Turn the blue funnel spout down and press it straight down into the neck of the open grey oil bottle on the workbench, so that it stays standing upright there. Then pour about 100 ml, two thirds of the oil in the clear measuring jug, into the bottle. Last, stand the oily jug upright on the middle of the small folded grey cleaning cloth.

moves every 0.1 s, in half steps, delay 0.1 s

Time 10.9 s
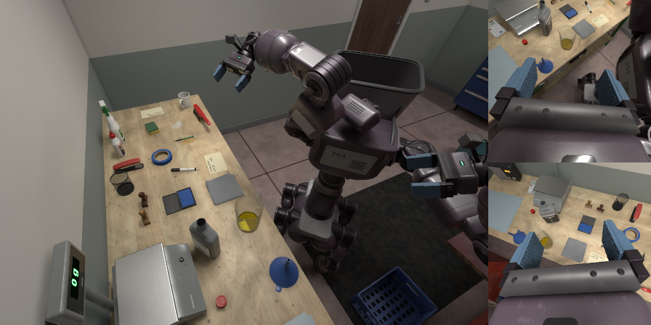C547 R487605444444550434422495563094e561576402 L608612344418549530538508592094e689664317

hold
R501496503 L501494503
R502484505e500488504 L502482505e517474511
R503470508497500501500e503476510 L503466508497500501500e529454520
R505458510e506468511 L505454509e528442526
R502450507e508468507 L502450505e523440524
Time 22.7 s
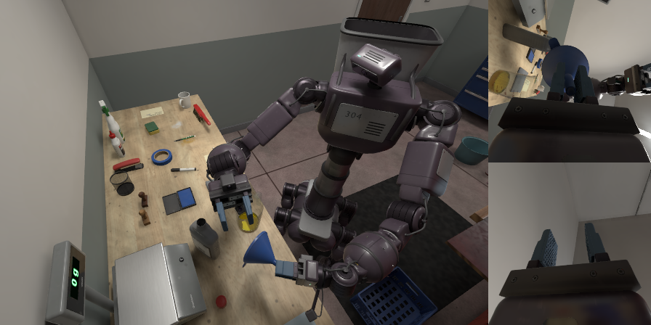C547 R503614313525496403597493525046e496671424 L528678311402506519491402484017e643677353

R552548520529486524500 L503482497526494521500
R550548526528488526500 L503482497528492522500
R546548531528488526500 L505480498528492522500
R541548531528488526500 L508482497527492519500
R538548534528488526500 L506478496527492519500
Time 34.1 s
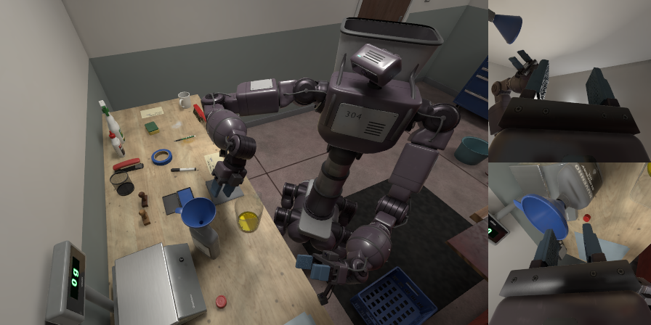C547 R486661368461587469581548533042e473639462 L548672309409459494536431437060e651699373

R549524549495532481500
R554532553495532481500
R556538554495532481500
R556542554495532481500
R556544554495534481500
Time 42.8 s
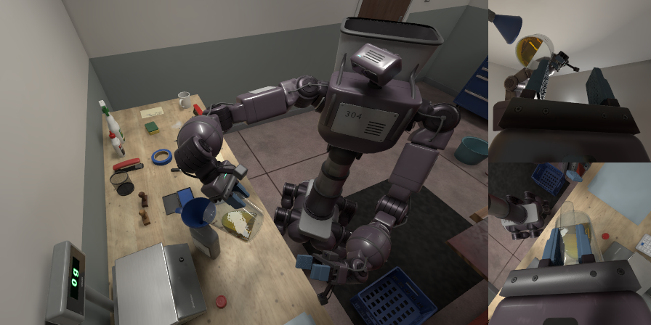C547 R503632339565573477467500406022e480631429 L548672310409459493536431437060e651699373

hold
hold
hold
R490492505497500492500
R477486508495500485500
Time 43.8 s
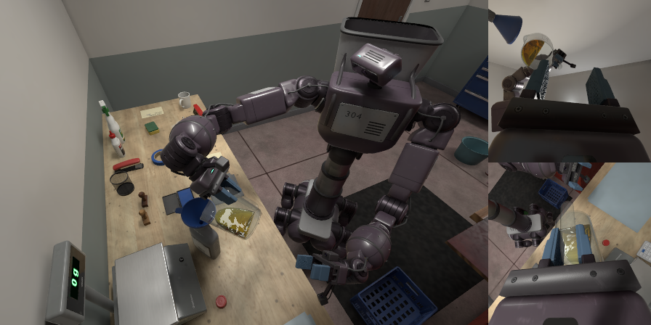C547 R497628341576560473467500406022e479634431 L548672309409459493536431437060e651699373

R483488506495500485500
R485490505494500487500
R487490506496500488500
R487490506496500488500
R488492504497500490500
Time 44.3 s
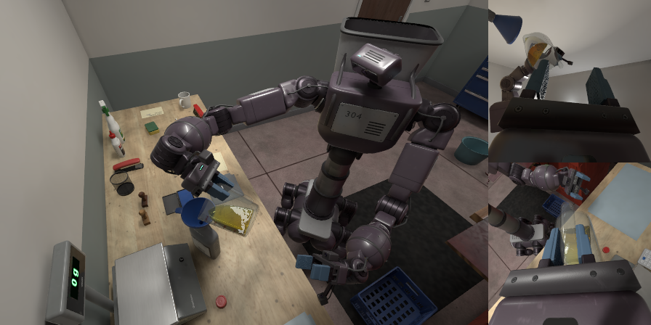C547 R493626342582549471467500406022e479636432 L548672310409459493536431437060e651699373

R490492505497500490500
R490492505497500490500
R490494505497500492500
R492494503496500494500
hold
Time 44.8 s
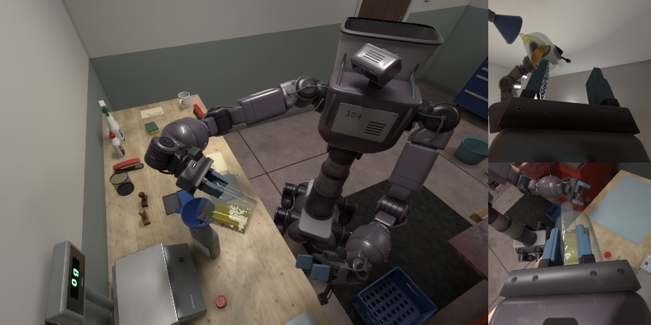C547 R490624343586541470467500406022e479637432 L548672310409459493536431437060e651699373

hold
R500498500501500498500
hold
hold
hold
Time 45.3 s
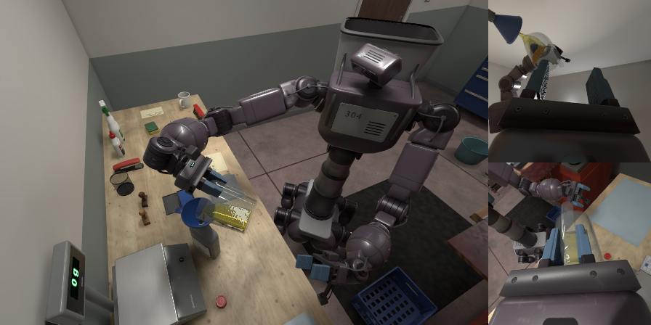C547 R490624343587540470467500406022e479637432 L548672310409459493536431437060e651699373

hold
hold
hold
hold
hold
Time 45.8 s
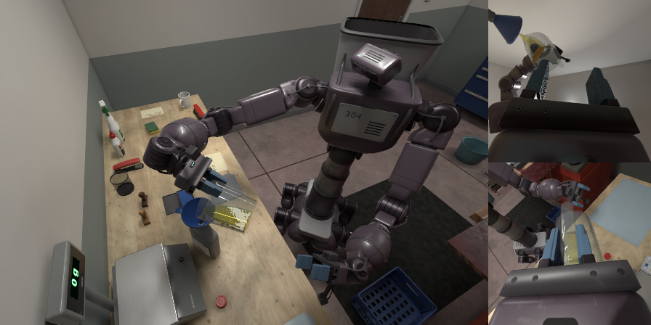C547 R490624343587540470467500406022e479637432 L548672310409459493536431437060e651699373

hold
hold
hold
hold
hold
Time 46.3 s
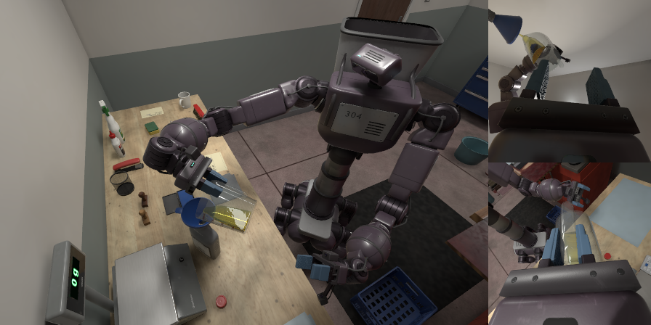C547 R490624343587540470467500406022e479637432 L548672310409459493536431437060e651699373

hold
hold
hold
hold
hold
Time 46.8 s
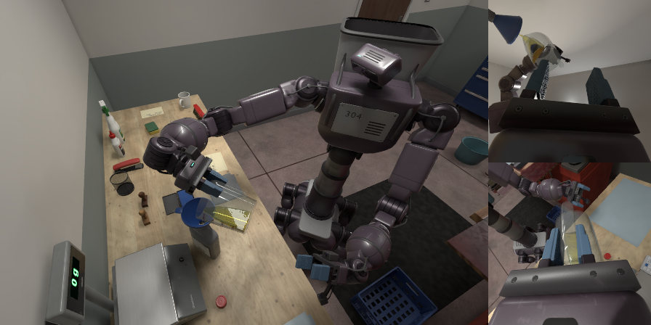C547 R490624343587540470467500406022e479637432 L548672310409459493536431437060e651699373

hold
hold
R502500501500500500500
R510504497502500507500
R517510494505500515500
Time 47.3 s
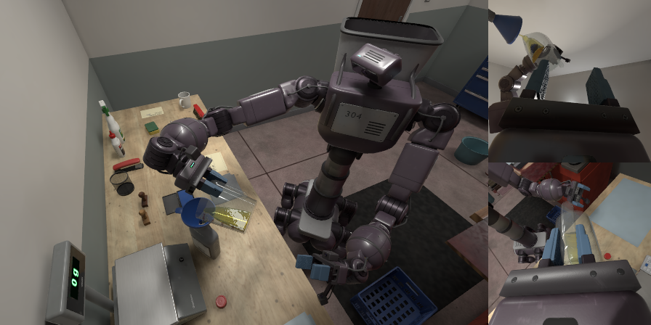C547 R490624343586541470467500406022e479637432 L548672310409459493536431437060e651699373

R528514489508500523500
R535520488511500528500
R535522488510500530500
R534522490510500530500
R532520489509500527500
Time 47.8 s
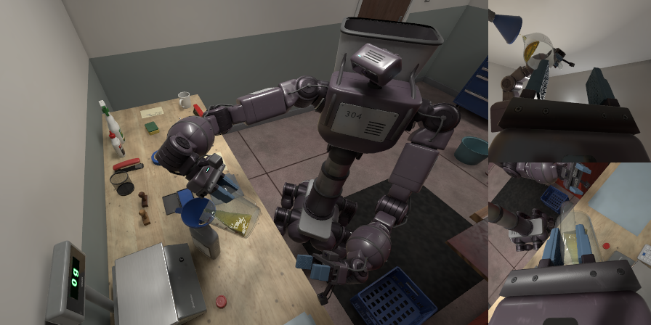C547 R498629340574562474467500406022e479633431 L548672310409459493536431437060e651699373

R530518488508500523500
R520508493
R507502498501500503500
R499500502500500500500
hold
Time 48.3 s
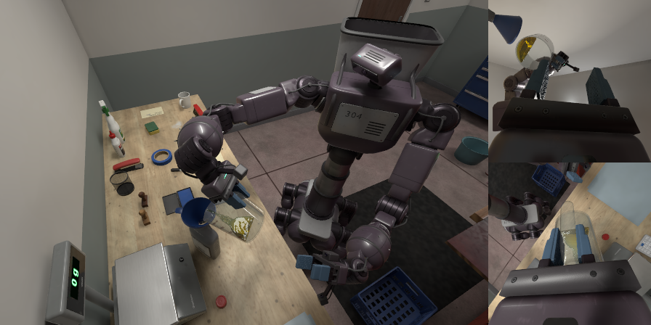C547 R503632339565572477467500406022e480632429 L548672310409459493536431437060e651699373

R500498500
hold
hold
hold
hold
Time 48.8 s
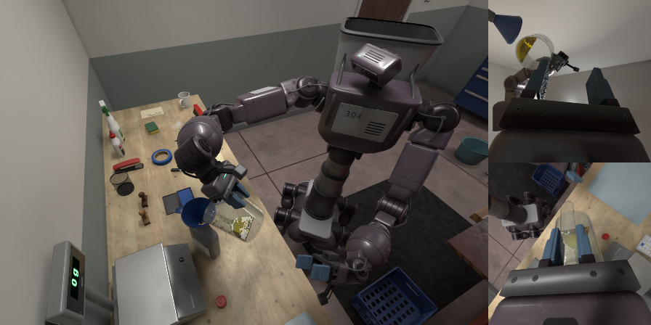C547 R503632339565572477467500406022e480632429 L548672310409459493536431437060e651699373

hold
hold
hold
hold
hold
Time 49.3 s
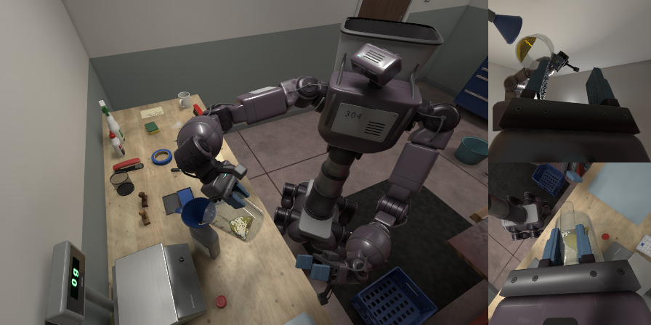C547 R503632339565572477467500406022e480632429 L548672310409459493536431437060e651699373

hold
hold
hold
hold
hold
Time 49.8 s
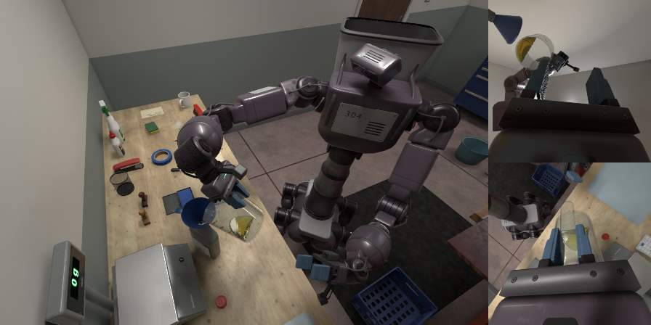C547 R503632339565572477467500406022e480632429 L548672310409459493536431437060e651699373

hold
hold
hold
hold
hold
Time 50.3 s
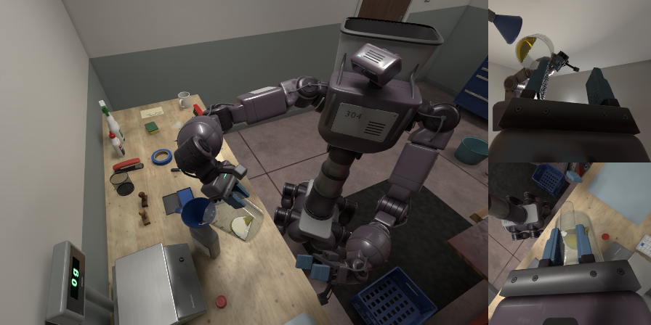C547 R503632339565572477467500406022e480632429 L548672310409459493536431437060e651699373

hold
hold
hold
hold
hold
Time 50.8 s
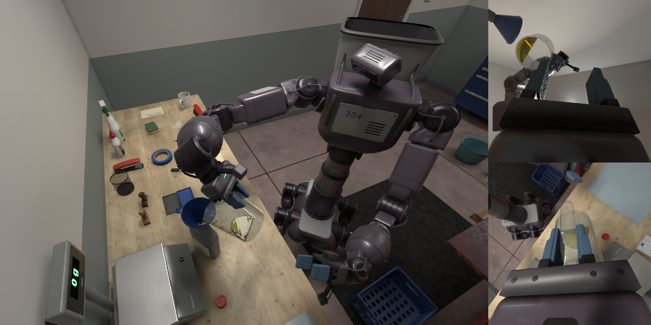C547 R503632339565572477467500406022e480632429 L548672310409459493536431437060e651699373

hold
hold
hold
hold
hold
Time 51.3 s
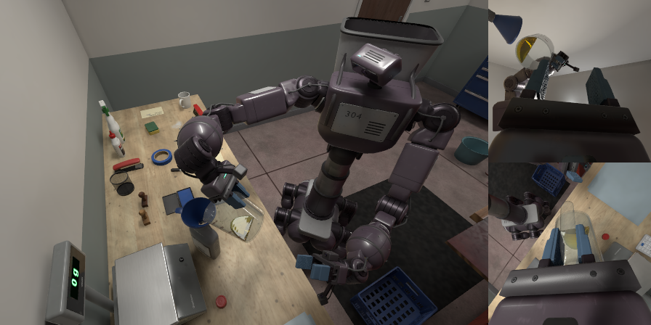C547 R503632339565572477467500406022e480632429 L548672310409459493536431437060e651699373

hold
hold
hold
hold
hold
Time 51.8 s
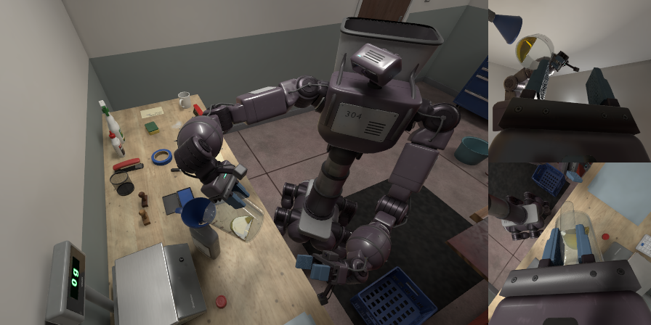C547 R503632339565572477467500406022e480632429 L548672310409459493536431437060e651699373

hold
hold
hold
hold
hold
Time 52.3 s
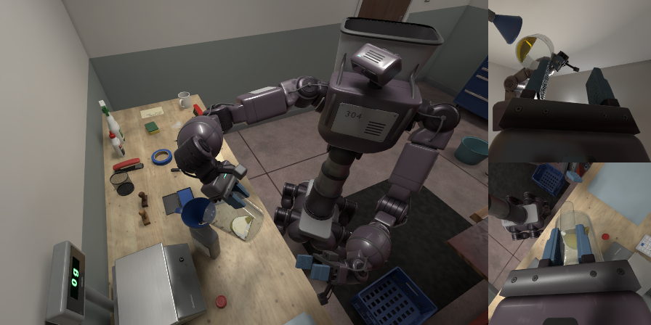C547 R503632339565572477467500406022e480632429 L548672310409459493536431437060e651699373

hold
hold
hold
hold
hold
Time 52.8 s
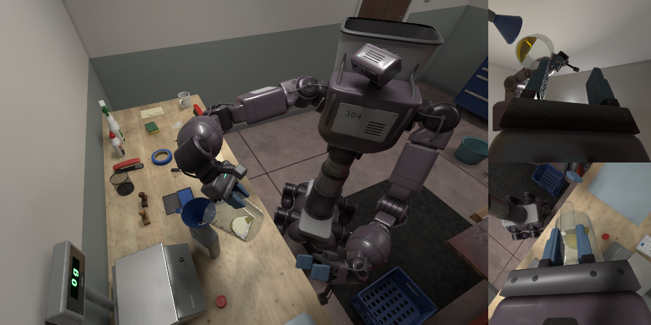C547 R503632339565572477467500406022e480632429 L548672310409459493536431437060e651699373

hold
hold
hold
hold
hold
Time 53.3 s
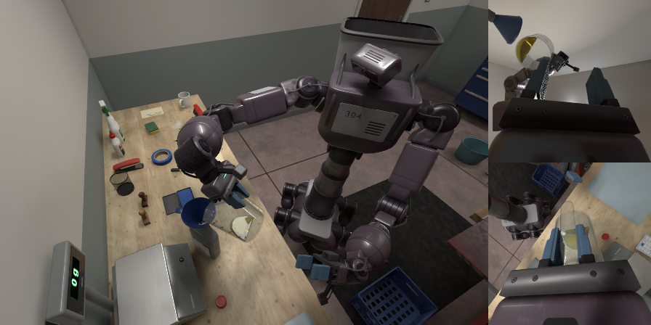C547 R503632339565572477467500406022e480632429 L548672310409459493536431437060e651699373

hold
hold
hold
hold
hold
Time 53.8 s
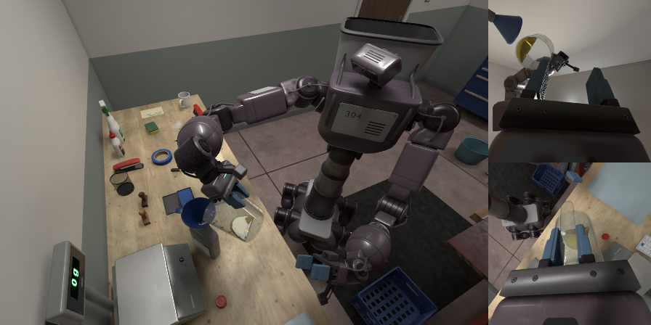C547 R503632339565572477467500406022e480632429 L548672310409459493536431437060e651699373

hold
hold
hold
hold
hold
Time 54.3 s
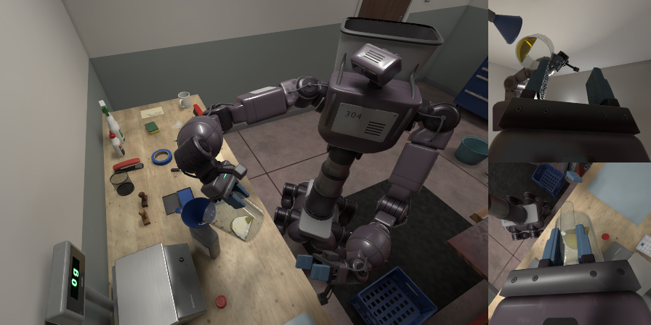C547 R503632339565572477467500406022e480632429 L548672310409459493536431437060e651699373

hold
hold
hold
hold
R512506496503500510500
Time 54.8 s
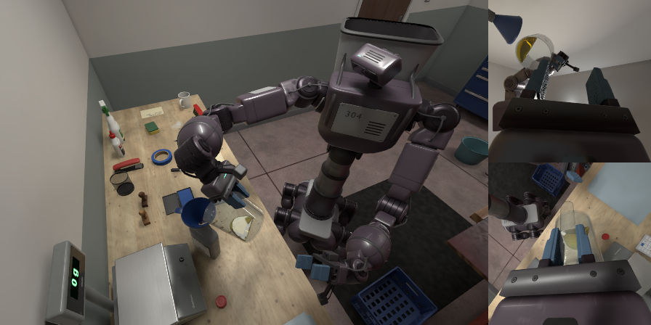C547 R503632339565572477467500406022e480632429 L548672310409459493536431437060e651699373

R525514491506500517500
R540522486509500527500
R546528488511500532500
R554532504512500535500
R559532525513500533500
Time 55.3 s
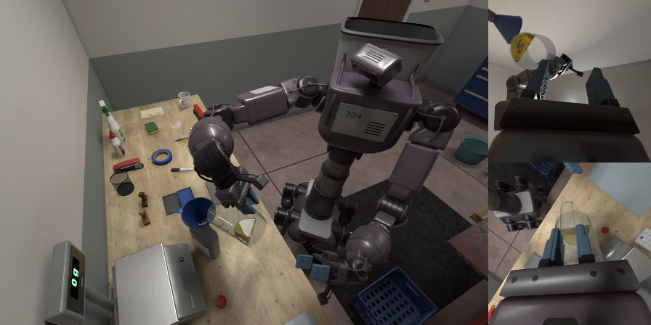C547 R512638336548586483467500406022e482629424 L548672309409459493536431437060e651699373

R557536552511502532500
R546542574513506533500
R527552586513508533500
R511556588515508532500
R497562591515508532500
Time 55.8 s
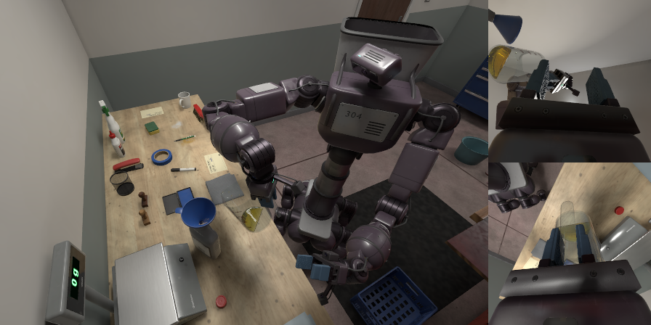C547 R523650353518598492462500407022e478628432 L548672310409459494536431437060e651699373

R488564592514510531500
R479566591514510529500
R474564589514510525500
R469564585514510525500
R465564585515508523500
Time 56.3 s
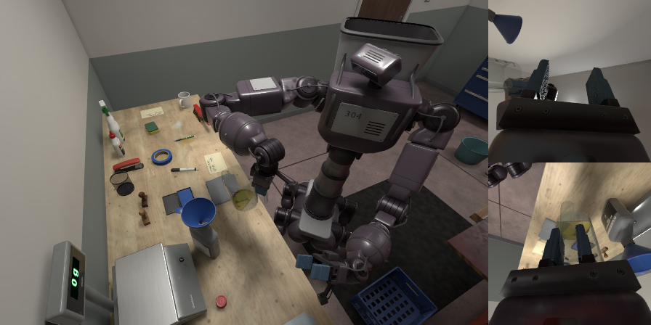C547 R519668377492600504454500411022e474628447 L548672310409459494536431437060e651699373

R461564583512508520500
R457562582509510516500e493490566
R455560581507510509500e494482575
R455556581503510503500e498474581
R453560581502512501500
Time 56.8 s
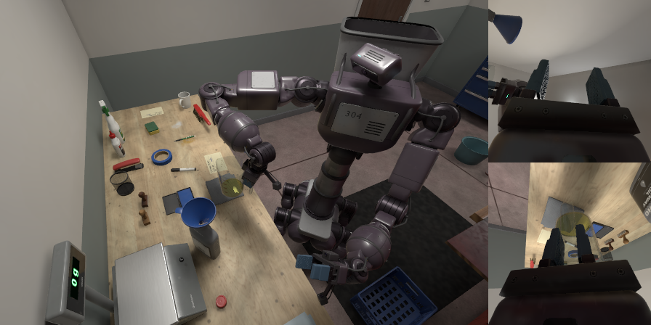C547 R508685398479597513447500415022e472625467 L548672309409459493536431437060e651699373

R454560574502512501500
R461558560502510501500
R471552542501508503500
R482542525501506503500
R490532513
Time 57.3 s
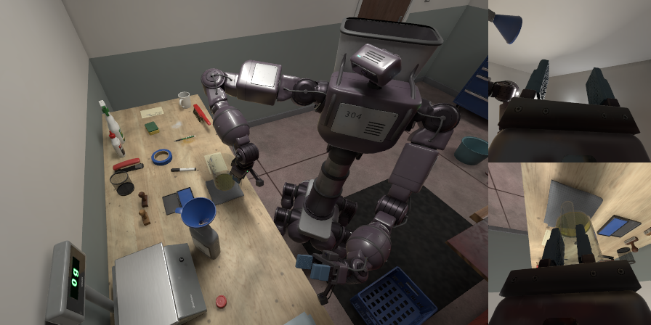C547 R497701415480597516439500421022e473622479 L548672310409459494536431437060e651699373

R496516505
R499504502500500500500
hold
hold
R497508501
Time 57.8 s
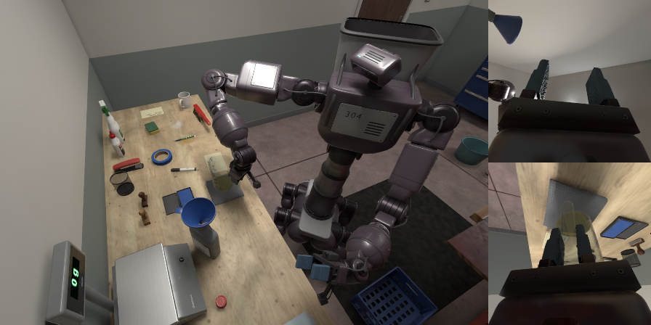C547 R497703415481597515439500421022e473623480 L548672310409459493536431437060e651699373

R494518504
R496524505
R499524502501500503500
R500520500
R500514500
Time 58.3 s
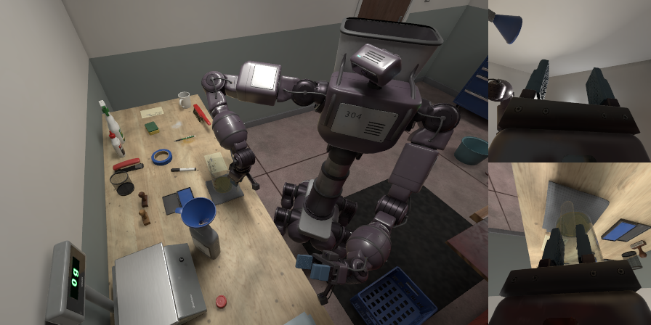C547 R496709416480597515439500421022e473626479 L548672310409459493536431437060e651699373

R500508500
R500506500
hold
hold
hold
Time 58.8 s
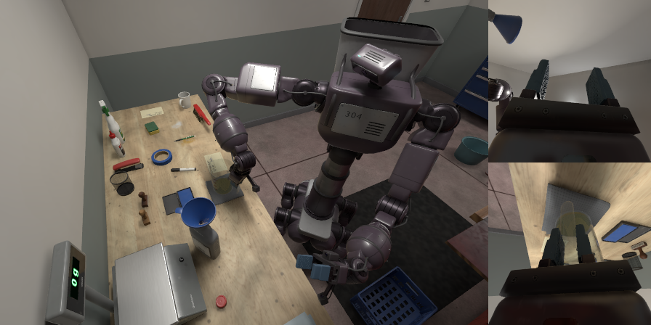C547 R496710416480597516439500421022e473627479 L548672310409459493536431437060e651699373

R500502500
R500502500501500498540
R500500500501500498540
R500500500500500500540
R500500500498500499540
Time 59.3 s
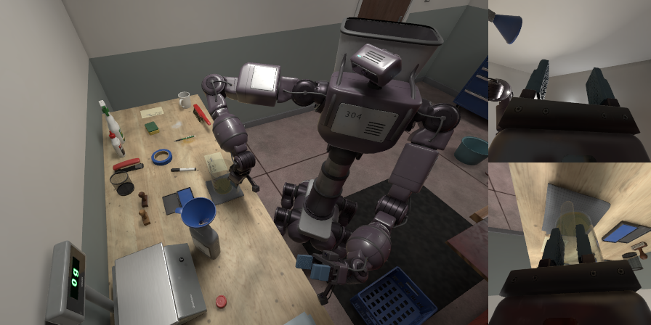C547 R496710416480597516439500421022e473627479 L548672310409459493536431437060e651699373

R500500500500500500540
R500500500500500500531
hold
hold
R500498500
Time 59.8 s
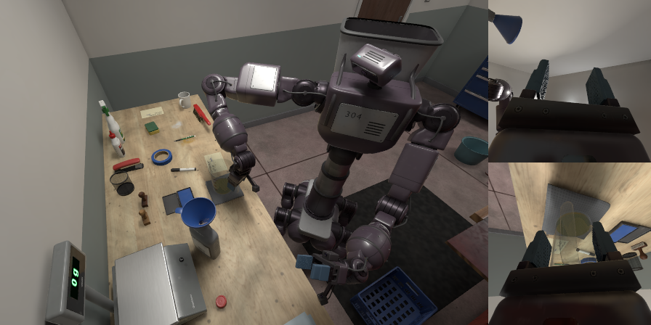C547 R496710416480597516439500421070e473627479 L548672310409459493536431437060e651699373

R503486499
R506468496
R510442491
R513422490
R513410490
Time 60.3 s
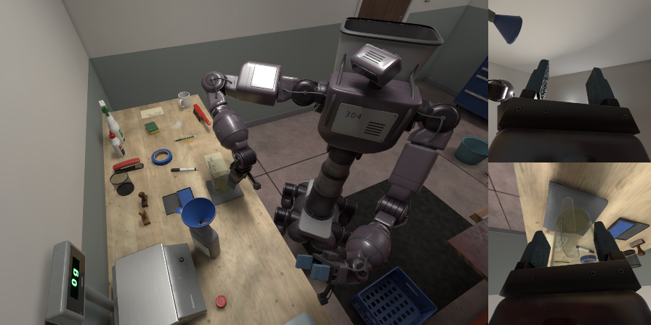C547 R497701414480597515439500421070e473621480 L548672310409459493536431437060e651699373

R510410491
R510410491
R510414491
R507432494
R504456495
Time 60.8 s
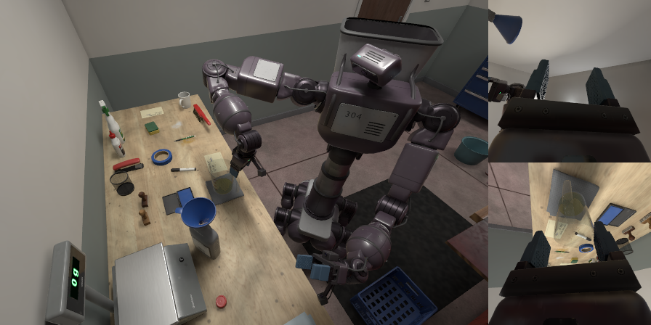C547 R500678412480597515439500421070e474610481 L548672310409459494536431437060e651699373

R503480499
R501494498
hold
hold
hold
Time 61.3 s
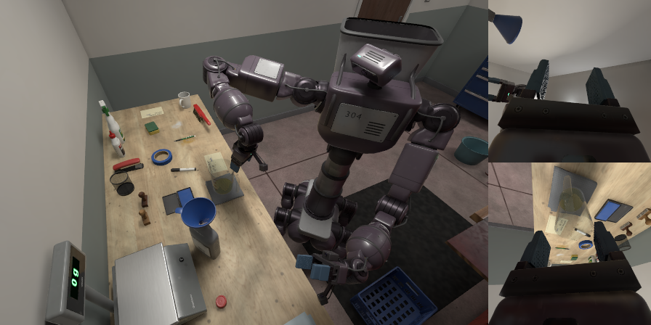C547 R501674412480597515439500421070e475610481 L548672310409459493536431437060e651699373

hold
hold
hold
hold
hold
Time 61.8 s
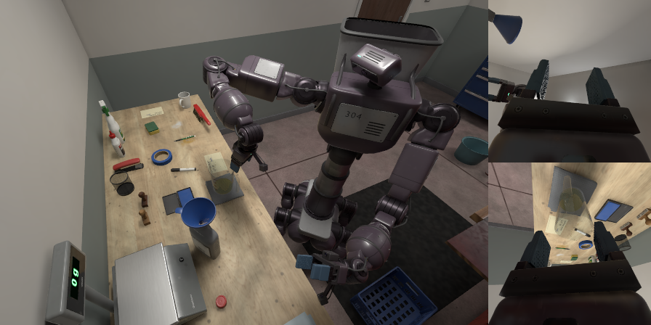C547 R501674412480597516439500421070e474610481 L548672310409459493536431437060e651699373

hold
hold
hold
hold
hold
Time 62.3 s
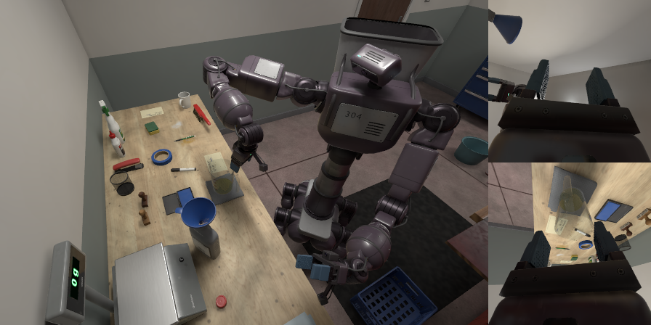C547 R501674412480597516439500421070e474610481 L548672310409459493536431437060e651699373

hold
hold
hold
hold
hold
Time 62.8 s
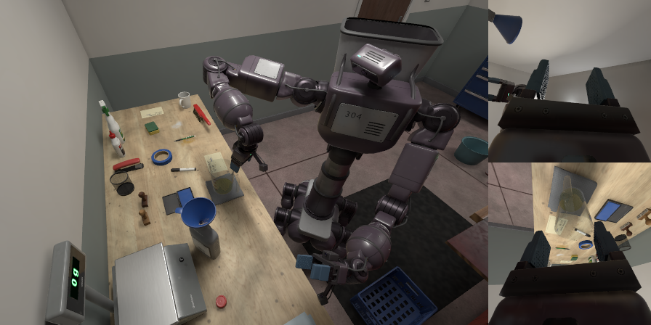C547 R501674412480597516439500421070e474610481 L548672310409459493536431437060e651699373

done
